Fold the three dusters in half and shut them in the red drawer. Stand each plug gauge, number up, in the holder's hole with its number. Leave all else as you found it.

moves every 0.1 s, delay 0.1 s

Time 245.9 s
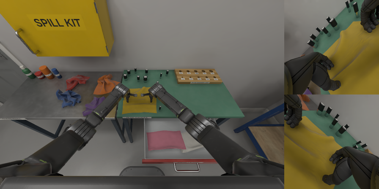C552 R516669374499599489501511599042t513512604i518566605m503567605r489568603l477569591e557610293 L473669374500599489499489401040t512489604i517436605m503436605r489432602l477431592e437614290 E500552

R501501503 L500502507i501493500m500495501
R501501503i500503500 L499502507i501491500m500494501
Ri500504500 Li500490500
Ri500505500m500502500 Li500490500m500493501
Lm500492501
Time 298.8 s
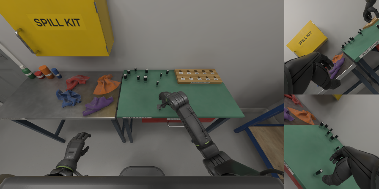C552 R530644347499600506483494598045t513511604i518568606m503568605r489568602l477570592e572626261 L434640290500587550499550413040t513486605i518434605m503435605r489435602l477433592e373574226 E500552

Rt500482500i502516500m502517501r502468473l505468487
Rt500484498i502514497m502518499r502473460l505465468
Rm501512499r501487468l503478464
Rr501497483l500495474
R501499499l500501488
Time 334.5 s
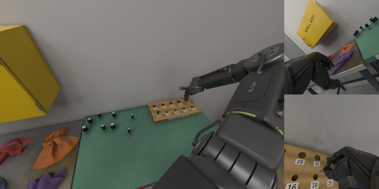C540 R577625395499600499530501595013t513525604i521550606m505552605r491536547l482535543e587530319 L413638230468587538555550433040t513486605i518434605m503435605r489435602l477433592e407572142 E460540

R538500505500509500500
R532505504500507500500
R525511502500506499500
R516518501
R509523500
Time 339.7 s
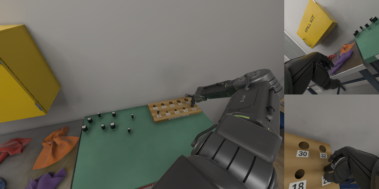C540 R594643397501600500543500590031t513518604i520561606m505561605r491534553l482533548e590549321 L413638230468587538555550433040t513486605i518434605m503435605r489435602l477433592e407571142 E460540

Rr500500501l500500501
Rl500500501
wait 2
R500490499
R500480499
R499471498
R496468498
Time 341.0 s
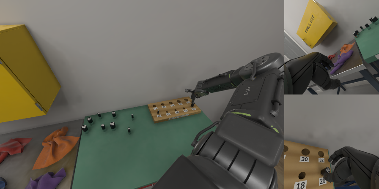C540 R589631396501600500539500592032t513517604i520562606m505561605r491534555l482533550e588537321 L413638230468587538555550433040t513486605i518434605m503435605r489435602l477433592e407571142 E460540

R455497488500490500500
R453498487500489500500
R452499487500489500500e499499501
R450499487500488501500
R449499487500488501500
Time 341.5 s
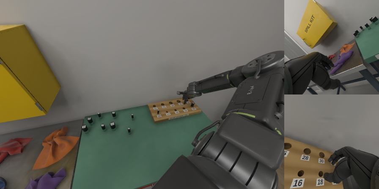C540 R573631392502600500526500596032t513517604i520562606m505561605r491534555l482533550e588535320 L413638230468587538555550433040t513486605i518434605m503435605r489435602l477433592e407571142 E460540

R447499487500488501500
R447499486500488501500
R446500486500488501500
R446499486500487501500
R445499486500487501500
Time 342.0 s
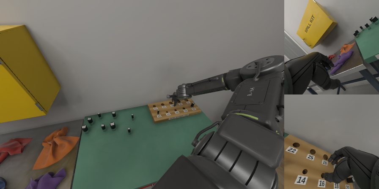C540 R553631388501600500511500599032t513517604i520562606m505561605r491534555l482533550e589538321 L413638230468587538555550433040t513486605i518434605m503435605r489435602l477433592e407572142 E460540

R445499486500487500500
R445499486500487500500
R446499486500487501500
R446499486500487501500
R446499486500488501500
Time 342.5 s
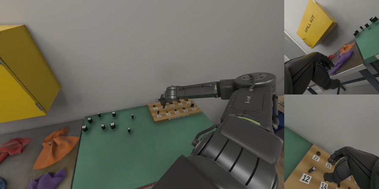C540 R532631383501600500494500600032t513517604i520562606m505561605r491534555l482533550e590551321 L413638230468587538555550433040t513486605i518434605m503435605r489435602l477433592e407572142 E460540

R447499486500488501500
R447499486500488501500
R448499487501488501500
R448499487501488501500
R450499487501488500500
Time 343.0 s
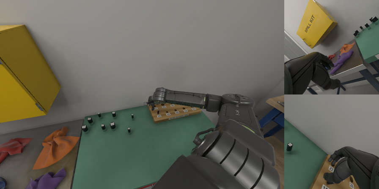C540 R514631378501600499480501598032t513517604i520562606m505561605r491534555l482533550e585573322 L413638230468587538555550433040t513486605i518434605m503435605r489435602l477433592e407572142 E460540

R451499487500489500500
R453499488500489500500
R455499488500490501500
R457499489500490501500
R459500489500490501500
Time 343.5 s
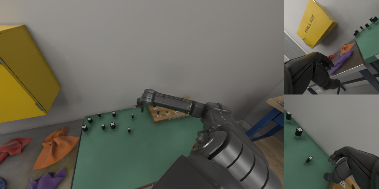C540 R496631374501600500466500594032t513517604i520562606m505561605r491534555l482533550e574587324 L413638230468587538555550433040t513486605i518434605m503435605r489435602l477433592e407572142 E460540

R464502490500491501500
R470506492500493501500
R480514494500495501500
R488520496
R495518497
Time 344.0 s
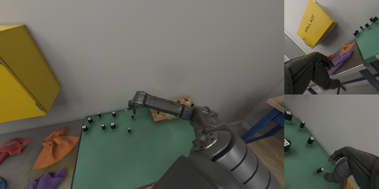C540 R482633371500600500456500590032t513517604i520562606m505561605r491534555l482533550e565594325 L413638230468587538555550433040t513486605i518434605m503435605r489435602l477433592e407572142 E460540

hold
hold
R501502499
hold
hold
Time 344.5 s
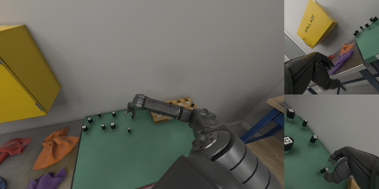C540 R481637371500600500455500589032t513517604i520562606m505561605r491534555l482533550e564596324 L413638230468587538555550433040t513486605i518434605m503435605r489435602l477433592e407572142 E460540

hold
hold
R501499500
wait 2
R501502500t500501500i499497500m500499500
R501506500t500506499i499495499m500497499r500500499l500500499
R502509500t500502500i500497500m500498500r500501500l501500500
R502512500t500503500i500497500r500501500
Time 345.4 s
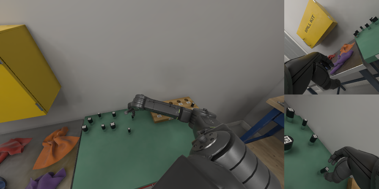C540 R482638371500600500455500590028t513519604i520559606m505560605r491534555l482533550e564596324 L413638230468587538555550433040t513486605i518434605m503435605r489435602l477433592e407572142 E460540

R502513500t501506499i500497499m500497499r500500499l500500499
R501514500t500500501i500501500m500499500r500499500l500500501
R501513500t500498500i500502500
R501511500r500500501l500500501
R501507500
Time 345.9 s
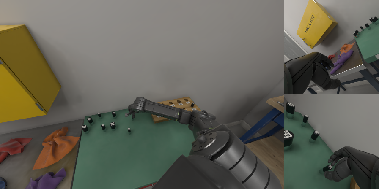C540 R482643371500600500455500590024t513521604i520558605m505558605r492533555l482533550e563597323 L413638230468587538555550433040t513486605i518434605m503435605r489435602l477433592e407572142 E460540

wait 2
R501500499
R501500499
hold
Rt500502500i500497500m500497500
Rt500504500i500495500m500495500
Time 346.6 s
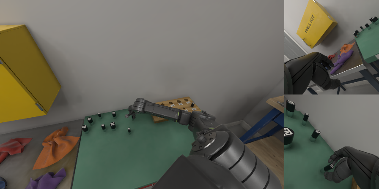C540 R482645371500600500455500589026t513520604i520558605m505558605r492534556l482533550e563598323 L413638230468587538555550433040t513486605i518434605m503435605r489435602l477433592e407572142 E460540

Ri500494500m500495500
Rt500504500i500494500m500495500
Rt500503500i500494500m500495500
Rt500503500i500494500m500495500
Rt500503500i500494500m500495500
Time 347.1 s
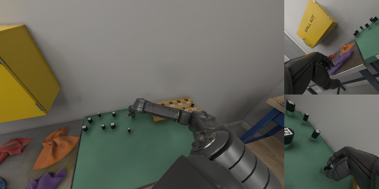C540 R482645371500600500455500590013t513525604i520550606m505551605r492534556l482533550e563598323 L413638230468587538555550433040t513486605i518434605m503435605r489435602l477433592e407572142 E460540

Rt500504500i500494500m500495500
Rt500499500i500499499m500495500
Rt500504499i499497498m500498499l500500499
Rt501510497i499496497m500497497r500500498l500500498
Rt501510497i499497499m500499498l501500498
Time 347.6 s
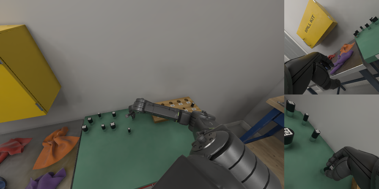C540 R482645371500600500455500590009t513525605i520546605m505546606r492534556l482533550e563598323 L413638230468587538555550433040t513486605i518434605m503435605r489435602l477433592e407572142 E460540

Ri499496499m500498498r500500497l501500498
Rm500497499l501500498
Rt500507498i499494498m500496498r500500498l500500498
Rr500500498l500500498
hold
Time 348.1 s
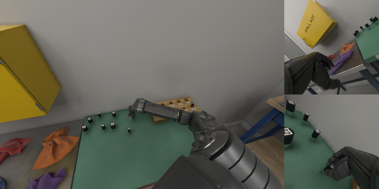C540 R482645371500600500455500590007t513527604i520546606m505547605r492534552l483533547e563598323 L413638230468587538555550433040t513486605i518434605m503435605r489435602l477433592e407572142 E460540

Rt501508498m500495498r500500498l500500498
Rr500500498
R500498500l500501498
R500491499r500501498
R501482499
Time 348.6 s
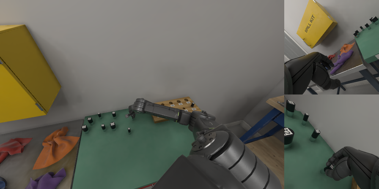C540 R482645371500600500455500590007t513527604i521545605m506547605r492533549l482534544e563598323 L413638230468587538555550433040t513486605i518434605m503435605r489435602l477433592e407572142 E460540

R501474499
R501469499
R501467499t502510498m499495498r500501499l500501499
R501465500t502511497
R504466501
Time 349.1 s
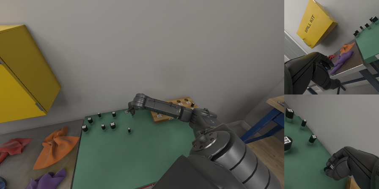C540 R482635371500600500455500590007t513527604i521545605m505547605r492535548l482535543e564595324 L413638230468587538555550433040t513486605i518434605m503435605r489435602l477433592e407572142 E460540

R508468501i498494498r499501499e508479510
R515473502500503500500e514474509
R522478504500506500500e519473506
R530486506500509500500e523475501
R537491507500510500500
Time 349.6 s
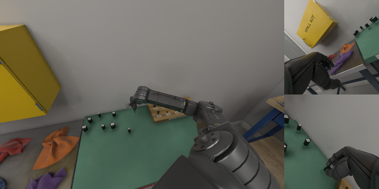C540 R487625372500600500458500591007t513527604i520546606m505547605r491536547l482535543e568588327 L413638230468587538555550433040t513486605i518434605m503435605r489435602l477433592e407572142 E460540

R542496508500511500500
R545498508500511500500
R547498509500512500500
R547499509500512500500
R548498509500512500500
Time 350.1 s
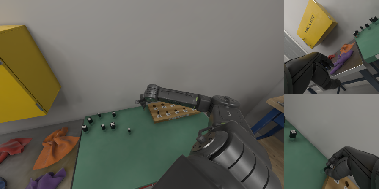C540 R500624375499600500470500595007t513527604i520546606m505547605r491536547l482535543e579579325 L413638230468587538555550433040t513486605i518434605m503435605r489435602l477433592e407572142 E460540

R548499509500512500500
R548499509500512500500
R547499509500512500500
R546498509500512500500
R545498509500512500500
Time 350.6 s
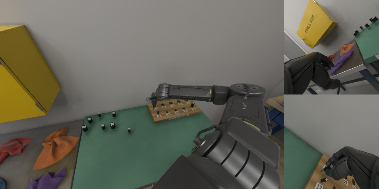C540 R520624379499600500487500599007t513527604i520546606m505547605r491536547l482535543e588562322 L413638230468587538555550433040t513486605i518434605m503435605r489435602l477433592e407572142 E460540

R545498509500512500500
R544499509500511500500
R542499508500511500500
R539501507500510500500
R533506506500509500500
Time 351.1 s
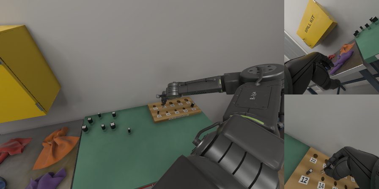C540 R536624383498600500502500600007t513527604i520546606m505547605r491536547l482535543e590544320 L413638230468587538555550433040t513486605i518434605m503435605r489435602l477433592e407572142 E460540

R525512504
R516519502500504500500
R509525501
R504527500
R501527499
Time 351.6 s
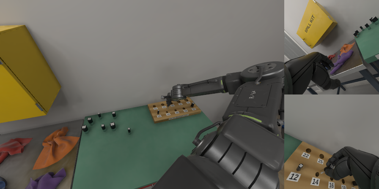C540 R544630384498600500509500600007t513527604i520546606m505547605r491536547l482535543e590542320 L413638230468587538555550433040t513486605i518434605m503435605r489435602l477433592e407572142 E460540

R500519499
R500511499
hold
hold
hold
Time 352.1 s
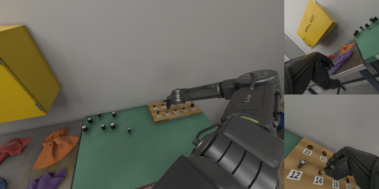C540 R544636384498600500509500600007t513527604i520546606m505547605r491536547l482535543e590549321 L413638230468587538555550433040t513486605i518434605m503435605r489435602l477433592e407572142 E460540

hold
hold
hold
R499499499
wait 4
R500501499
R501503498501500501500
R501504498t500510497m500494497
R501505498
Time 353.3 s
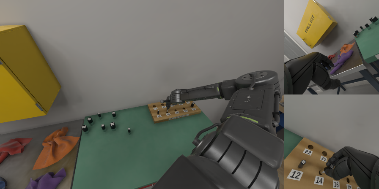C540 R544637384498600501509499600007t513527604i520546606m505547605r491536547l482535543e590549321 L413638230468587538555550433040t513486605i518434605m503435605r489435602l477433592e407572142 E460540

R500504499
R500503499
R500503499
R500503499
R500503499
